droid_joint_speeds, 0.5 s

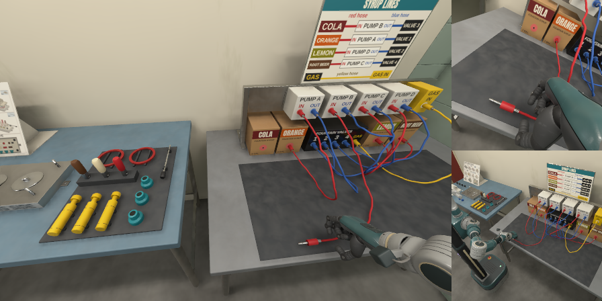R joints 61 122 -97 138 70 -18 32, 287 -337 52, 2 26 -97, 100 -4 1, 17, tips 17 25 107, 17 69 108, 6 44 74, -10 40 66, -21 39 59. Torso joints 596. Base. Head -6 41. Camera 134 -12 565, 75 -8 -66, -10 -99 0

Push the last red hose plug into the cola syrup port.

[0.11, -0.21, -0.10, -0.02, -0.27, -0.15, 0.24, 0.83, 0.000, 0.000, 0.000, 0.000, 0.000, 0.000, 0.000, 0.000, 0.000, 0.000, 0.000, 0.000, 0.000, 0.000, 0.000, 0.000, 0.000, 0.000, 0.000, 0.00, 0.00]
